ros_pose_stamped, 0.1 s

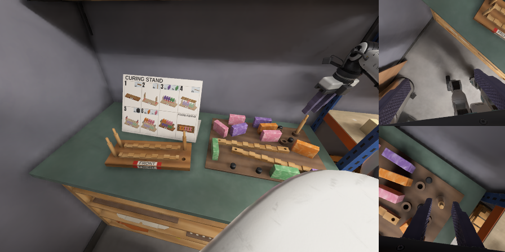R 261 -827 164, 19 -8 -98, -38 -93 0, 40. L 480 216 404, 0 0 -100, 0 -100 0, 128. Base. Head -36 40. Camera 139 -50 532, 62 -45 -64, -59 -81 0
right_pose: {position: {x: 0.2615, y: -0.8269, z: 0.1639}, orientation: {x: 0.976, y: -0.190, z: 0.104, w: 0.020}}
right_gripper: {position: 0.0395}
left_pose: {position: {x: 0.4800, y: 0.2156, z: 0.4044}, orientation: {x: 1.000, y: 0.000, z: 0.000, w: 0.000}}
left_gripper: {position: 0.1280}
base: {forward: 0.0000, left: 0.0000, turn_left: 0.000}
head: {pan: -0.627, tilt: 0.697}

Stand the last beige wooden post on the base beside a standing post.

right_pose: {position: {x: 0.2611, y: -0.8266, z: 0.1544}, orientation: {x: 0.976, y: -0.190, z: 0.103, w: 0.021}}
left_pose: {position: {x: 0.4802, y: 0.2158, z: 0.4043}, orientation: {x: 1.000, y: 0.000, z: 0.000, w: 0.000}}
base: {forward: -0.0001, left: 0.0001, turn_left: 0.000}
